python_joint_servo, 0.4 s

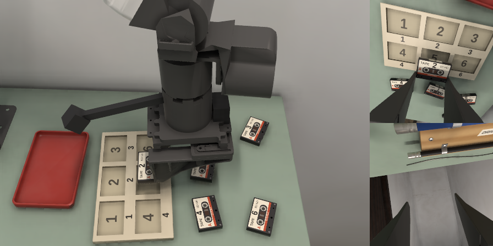R joints -5 -38 152 6 77 -7, 357 -295 112, 86 14 -48, -16 99 0, 75. L joints 8 12 107 58 91 12, 345 252 54, 6 1 -100, -7 100 0, 49. Camera 380 -94 519, 0 67 -74, 100 2 2
right.servo_j([-0.093, -0.658, 2.648, 0.099, 1.346, -0.129])
right.gripper.move(0.075)
left.servo_j([0.143, 0.204, 1.861, 1.018, 1.586, 0.215])
left.gripper.move(0.049)

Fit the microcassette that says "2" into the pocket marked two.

left.servo_j([0.170, 0.018, 2.122, 0.927, 1.588, 0.254])
left.gripper.move(0.047)
